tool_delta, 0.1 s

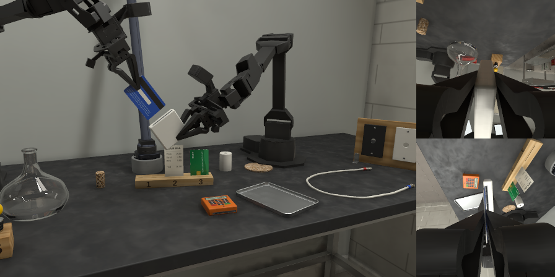R -152 43 722, 48 82 30, -46 -6 89, 0. L -69 163 780, -77 54 -35, 45 6 -89, 17. Camera 344, 0 22 98, 100 -1 0

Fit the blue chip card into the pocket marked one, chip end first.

R500501500500501500500 L503499500500500498490
